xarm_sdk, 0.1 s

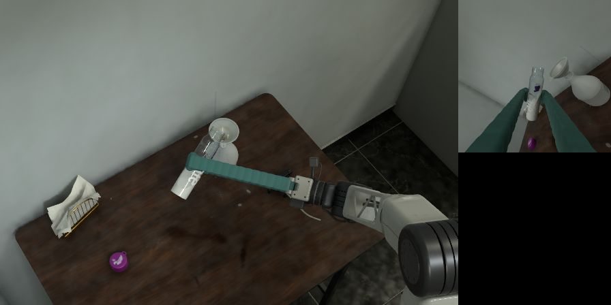R 739 604 192, 15 98 -14, 42 -19 -89, 48. Camera -123 440 1700, 52 5 -85, 17 -98 4
arm.set_servo_cartesian([738.9, 604.2, 192.5, -98.8, -26.1, -4.9])
arm.set_gripper_position(215)

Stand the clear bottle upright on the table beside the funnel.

arm.set_servo_cartesian([732.6, 604.0, 182.7, -102.4, -34.0, -3.1])
arm.set_gripper_position(190)
